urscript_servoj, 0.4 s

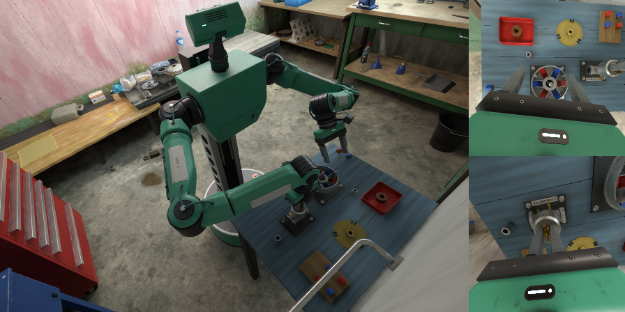R joints 80 27 -86 103 -99 92 -103, 547 -61 123, 0 0 -100, 3 100 0, 14. L joints 53 42 -49 133 -132 102 58, 521 169 204, 53 -10 -85, -18 -98 0, 80. Torso joints 627. Base. Camera 812 -440 885, -60 34 -72, 60 79 -14
servoj([1.3957, 0.4729, -1.4933, 1.7936, -1.7240, 1.6023, -1.7983]) # right
rq_move(223) # right
servoj([0.9300, 0.7386, -0.8613, 2.3283, -2.3029, 1.7851, 1.0080]) # left
rq_move(69) # left
set_torso([0.627])
set_base([0.000, 0.000, 0.0000])

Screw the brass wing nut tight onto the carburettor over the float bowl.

servoj([1.3598, 0.4704, -1.4488, 1.7938, -1.7477, 1.6343, -0.9540]) # right
rq_move(255) # right
set_base([0.000, 0.000, -0.0002])
